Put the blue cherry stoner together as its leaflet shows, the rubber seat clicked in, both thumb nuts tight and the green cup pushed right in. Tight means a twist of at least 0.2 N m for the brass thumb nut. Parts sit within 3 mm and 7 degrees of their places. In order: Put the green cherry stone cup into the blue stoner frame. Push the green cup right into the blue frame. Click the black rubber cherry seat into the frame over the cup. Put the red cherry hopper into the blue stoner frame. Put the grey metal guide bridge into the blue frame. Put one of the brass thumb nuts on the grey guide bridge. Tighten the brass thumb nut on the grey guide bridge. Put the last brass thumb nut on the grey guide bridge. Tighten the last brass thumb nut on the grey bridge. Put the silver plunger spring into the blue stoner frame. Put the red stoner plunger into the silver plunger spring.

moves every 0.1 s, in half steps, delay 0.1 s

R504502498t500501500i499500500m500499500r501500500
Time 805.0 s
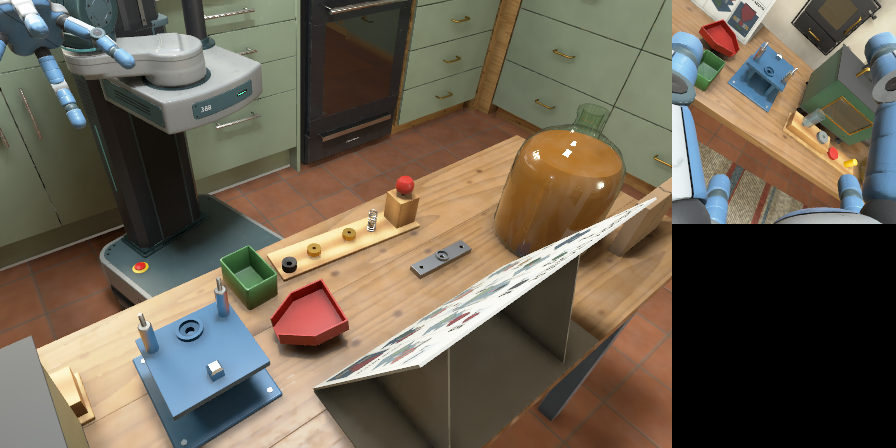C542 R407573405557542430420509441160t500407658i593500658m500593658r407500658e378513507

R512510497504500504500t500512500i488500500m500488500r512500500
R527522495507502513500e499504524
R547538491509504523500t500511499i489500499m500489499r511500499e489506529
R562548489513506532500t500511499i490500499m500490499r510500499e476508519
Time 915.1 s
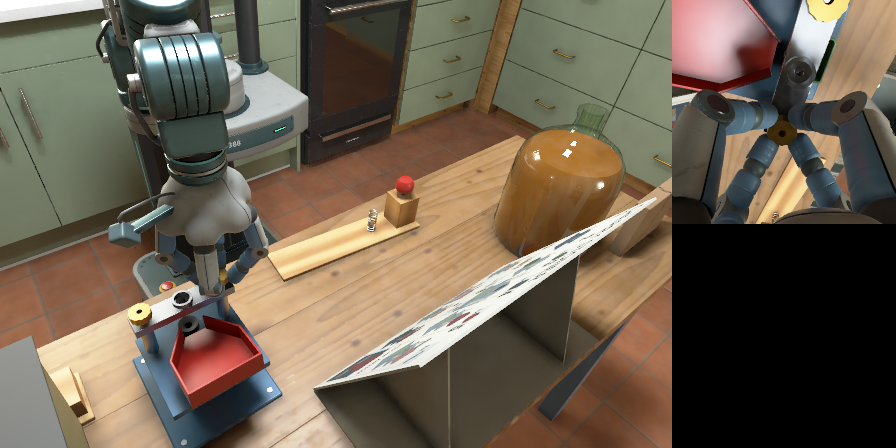C542 R469609349500600500515500599020t500480656i519500656m500519656r480500656e442523409

R502502496500618500500t500517491i476499486m500477486r525499485
R502500496500618500500t500518490i474499484m500475485r527499484
R500500496500618500500m500476485r527499484
R500500496500618502500r527499484e490488517
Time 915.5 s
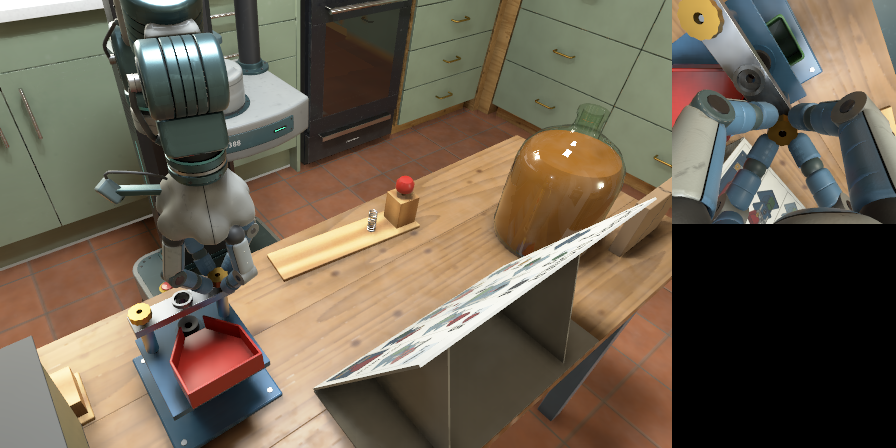C542 R469609349500600500578500563019t500480656i518500656m500519656r480500656e444521409

R500500496500618502500
R500500496500616500500
R500500496500616500500
R500500496500618500500
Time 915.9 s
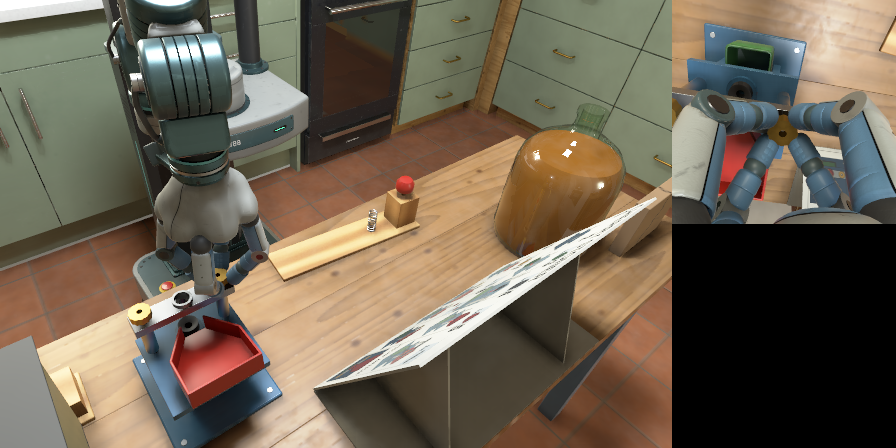C542 R470609349500600500596500473019t500480656i518500656m500519656r480500656e445521409

R500500498500618500500i474499485r526499484
R498500498500618500500
R498500498500618500500i475499485r526499484
R498500498500618500500i474499485r526499484
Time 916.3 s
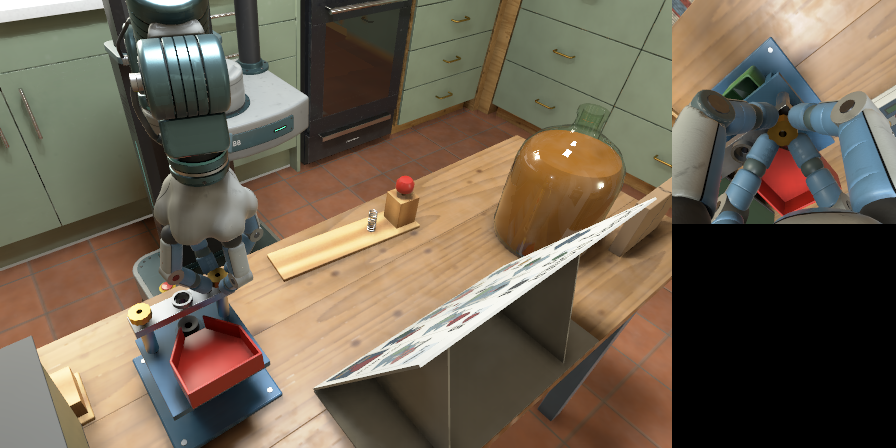C542 R470610349500600500542500409019t500480656i519500656m500519656r480500656e447520410

R498500498502618500500i474499484r526499484
R498500500502618500500i474499484r526499484
R500500500500616500500i474499484r526499484e496490522
R500500500500616502500i474499484r526499484
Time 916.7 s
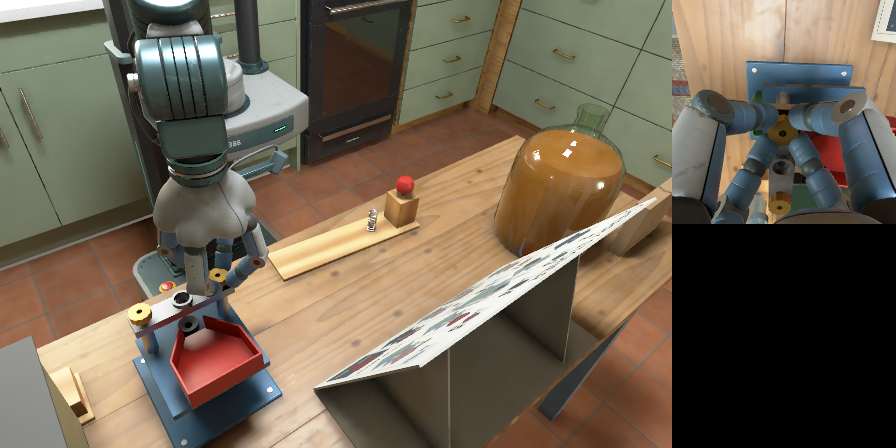C542 R469610349500600500460500409019t500480656i518500656m500519656r480500656e450519410

R500500500500618502500i474499484r526499484
R500500500502618500500i474498484r526498484
R500500500500616500500i474498485r526498485
R500500500500616500500i474498484r526498484
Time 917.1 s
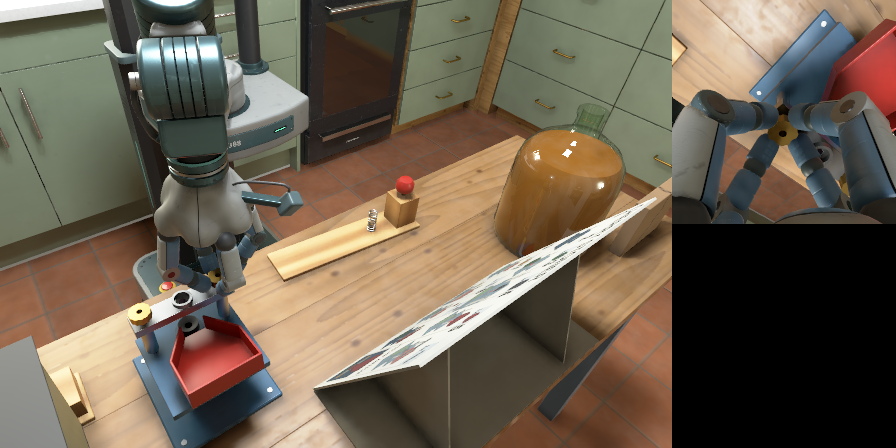C542 R469610349500600500405500470019t500480656i519500656m500518656r480500656e453519411

R500500500500618500500i474498485r526498485
R502500500500618500500i474498485r526498485
R502500500500618500500t500509496i486499493m500487494r514499493e502490520
R502500500500616500500t500501500i500500499m500501500r500500499
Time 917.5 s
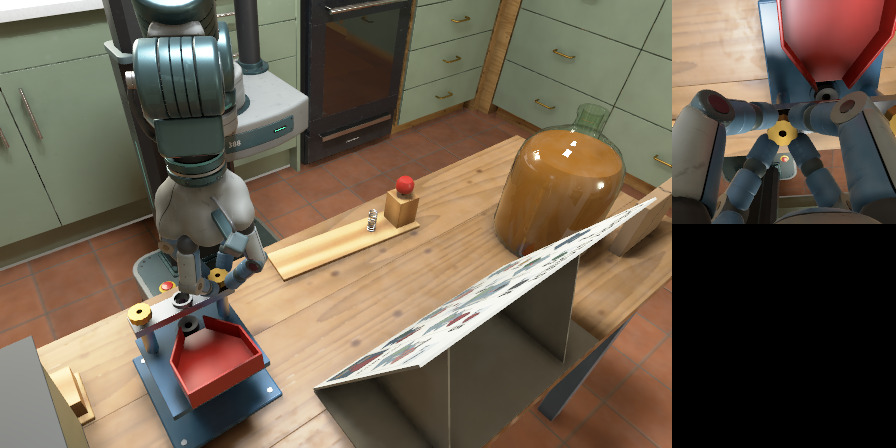C542 R469610349500600500415500553020t500480656i519500657m500519656r480500656e456518412

R502500498502590500500t500498500i502500500m500502500r498500500
R502500498502546502500t500496500i504500500m500504500r496500500
R502500498500488502500t500493500i509500500m500508500r493500500
R500498498500430500500t500492500i509500500m500509500r493500500
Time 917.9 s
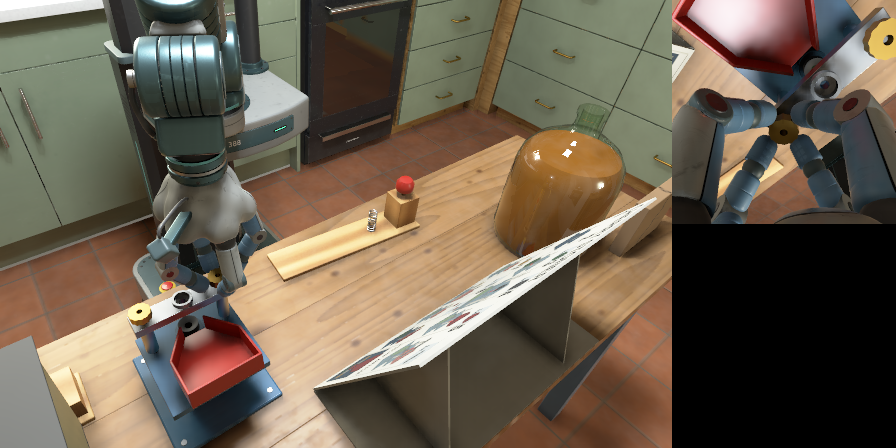C542 R469609349500600500442500581027t500476657i522500657m500522656r477500656e457518412

R500496498500396500500t500495501m500507501r495500501
R500496496500384500500r497500501
R502498498500382500500
R502500496502382500500
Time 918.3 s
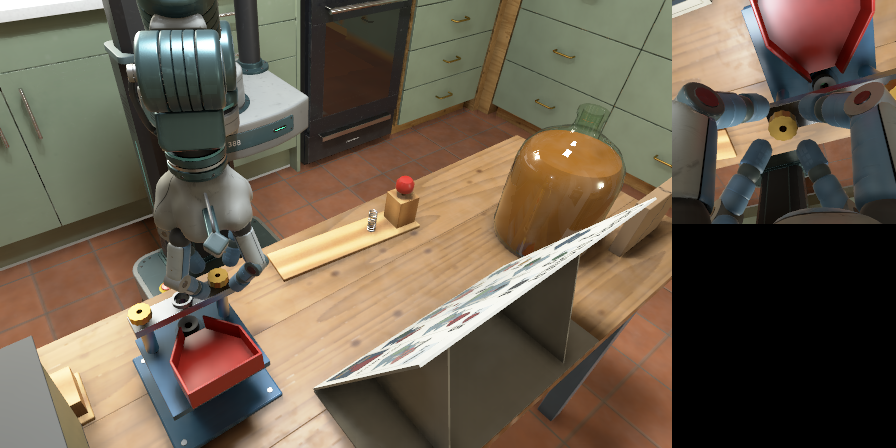C542 R469608349500600500402500521041t500470657i531500657m500530657r470500657e455518412

R500502496502382500500e469496511
R500502496502382500500
R500502498500384498500
R502502498500384498500
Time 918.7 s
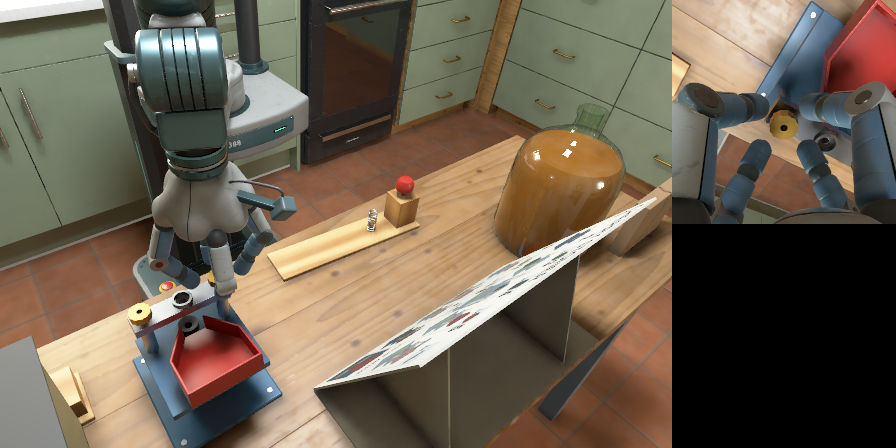C542 R469608349500600500427500432041t500470658i531500657m500530657r470500657e451519411

R502504498500384500500
R502504496502382500500
R502504496502382500500
R500502498500384500500
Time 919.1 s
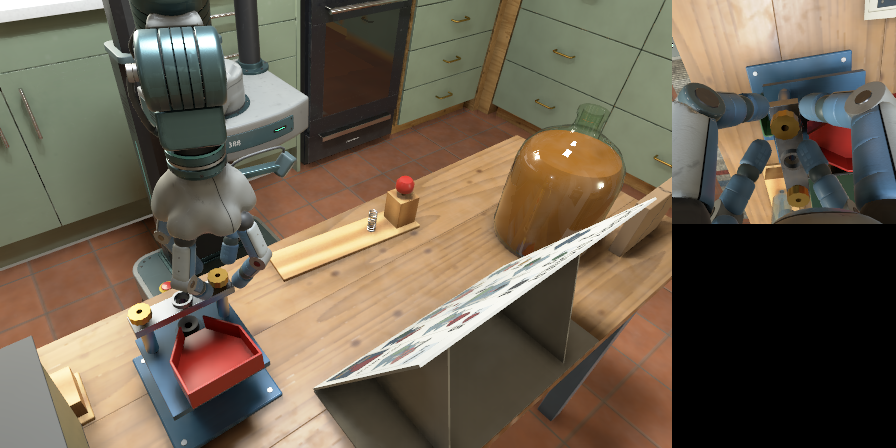C542 R469608349500600500503500400041t500470658i531500657m500530657r470500657e449519410

R500502498500384500500
R502502498500384500500
R502504496500382500500
R502502496500382500500
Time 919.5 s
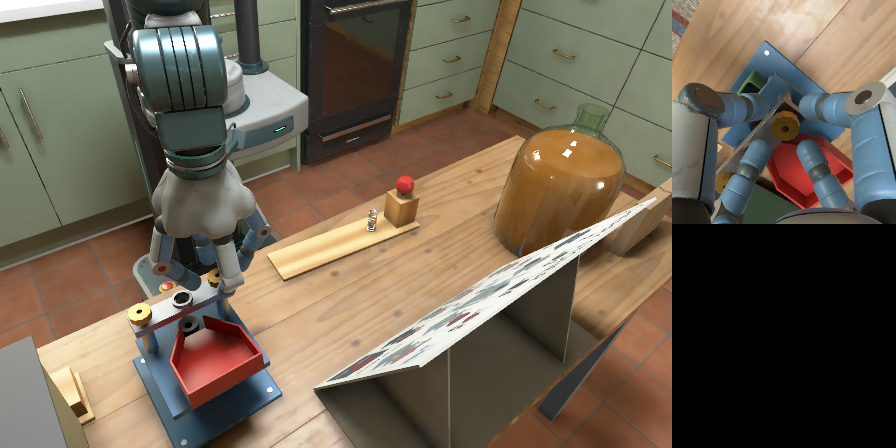C542 R469608349500600500577500436041t500470658i531500657m500530657r470500657e446520410

R500502496500384500500e473498511
R500502498500384500500
R500502498500384500500
R502504498500382500500
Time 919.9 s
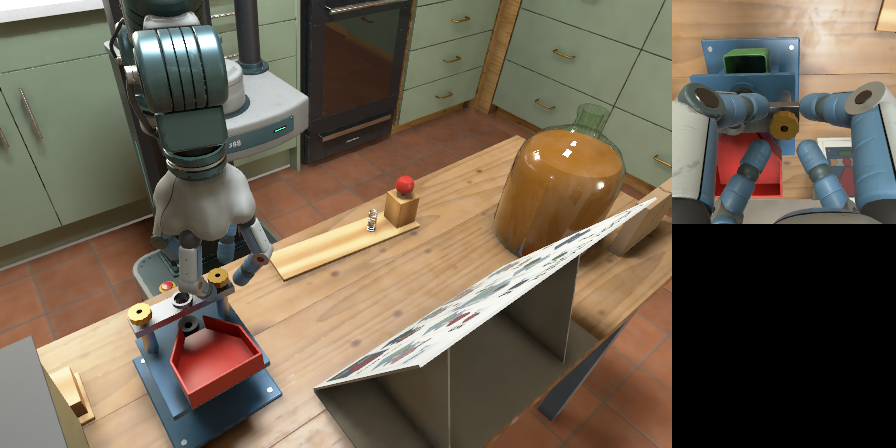C542 R469608349500600500599500516041t500470658i531500657m500530657r470500657e444521410

R502506496500382500500
R500506496500384500500
R502508498500384500500t500512500i489500500m500489500r512500500
R502510498500382500500
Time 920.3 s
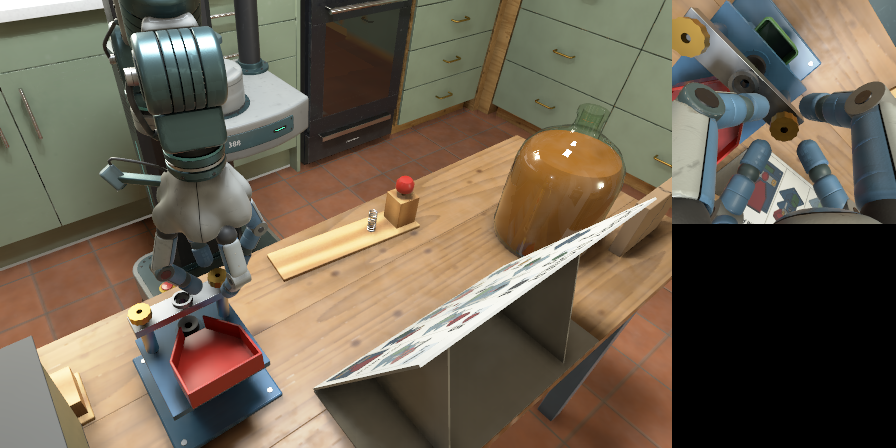C542 R469608349500600500553500585037t500473658i529500657m500528657r472500658e442522409

R500508498500382500500t500511500i489500501m500488500r511500500
R502506498500384500500t500501500i496500501m500495500r502500500
R502504498500410500500t500499499i495500500m500501500r500500499
R502504498500454500500t500509496i491500495m500490495r512500495
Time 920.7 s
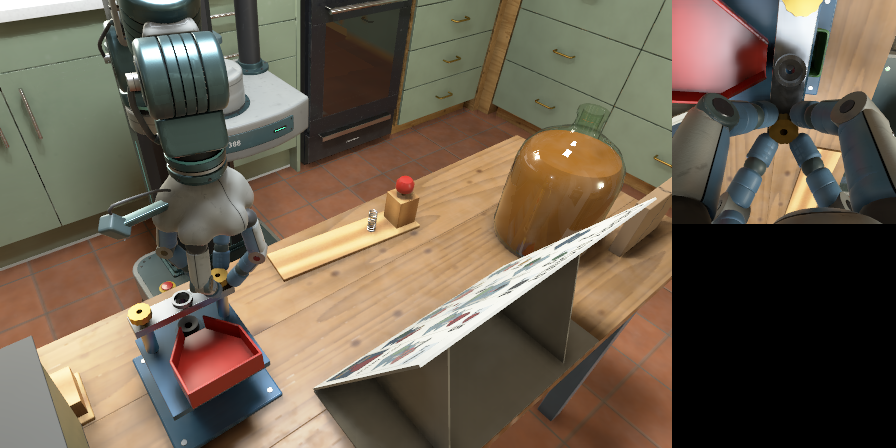C542 R469609349500600500477500597023t500479658i520500658m500521658r478500658e441523408

R502504498500486500500t500516493i483500490m500481490r521500490
Rt500516493i481500489m500479489r523500489
Rt500513494i484500491m500483491r519500491
R500502498500508500500t500515493i482500490m500481490r520500489
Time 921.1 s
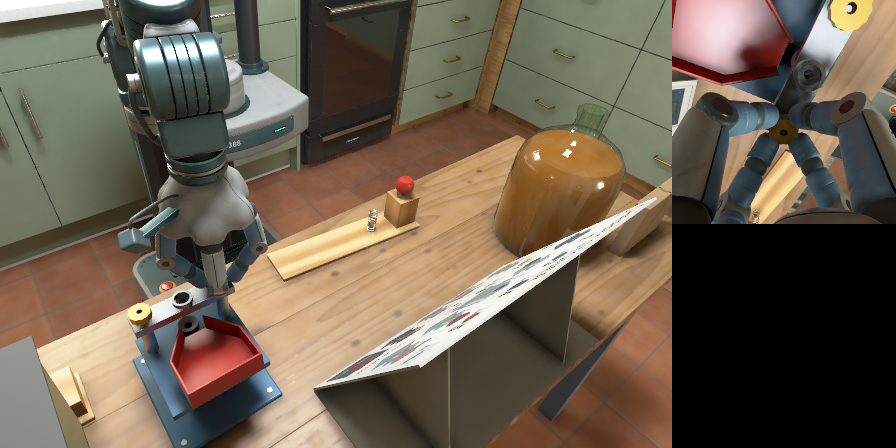C542 R469609349500600500471500596019t500481658i519500657m500519657r481500658e441523408

R500502498500548500500t500516492i480500489m500479489r522500488
R500502498500592500500m500480489e488488517
R502502498500614502500t500514494i483500491m500482491r520500490
R502502498500616502500t500515492i481500489m500480489r521500488
